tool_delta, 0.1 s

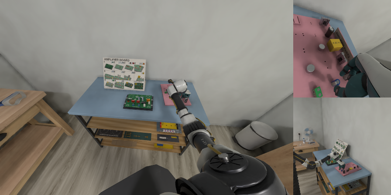R 302 579 610, 0 100 0, 76 0 65, 14, tips 15 27 124, 15 68 126, 6 43 74, -10 40 66, -21 39 60. Base. Head -26 41. Camera 636, 1 68 73, 100 -1 0

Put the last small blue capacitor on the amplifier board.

R501500512500500500499t500500500i500500500m500500500r500500500l499500500 B500500500 E501500
